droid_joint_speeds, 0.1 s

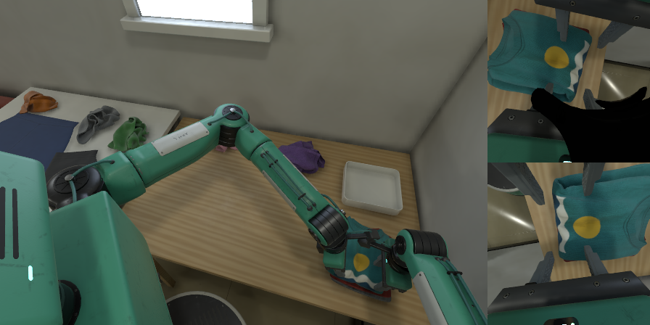R joints 90 30 -105 84 95 -74 -81, 648 -145 117, -4 4 -100, 71 71 0, 56. L joints 83 16 -99 98 67 -64 42, 584 -68 118, 26 -25 -93, -71 -71 -1, 56. Torso joints 627. Base. Camera 258 -172 871, 27 58 -77, 88 -47 -5

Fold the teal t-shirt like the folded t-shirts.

[-0.05, 0.00, -0.10, 0.00, -0.03, 0.13, 0.00, 0.49, -0.11, -0.03, -0.06, -0.04, -0.12, 0.06, 0.04, 0.49, 0.016, 0.000, 0.000, 0.00]
